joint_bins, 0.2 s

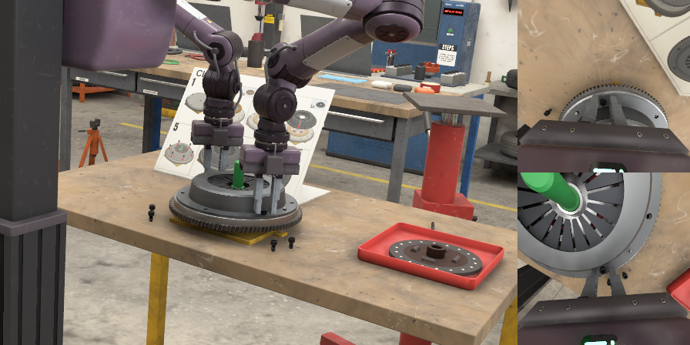R joints 80 52 -114 117 -63 -20 -73, 350 -205 872, 0 0 -100, 70 -71 0, 20. L joints 89 4 -122 79 -58 5 31, 469 5 872, 0 0 -100, 70 -71 0, 20. Torso joints 823. Base. Camera -868 -918 1296, 83 50 -24, 53 -84 9

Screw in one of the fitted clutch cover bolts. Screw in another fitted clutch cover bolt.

135 126 121 127 132 132 39 46 115 136 148 126 112 112 206 47 128 128 128 128
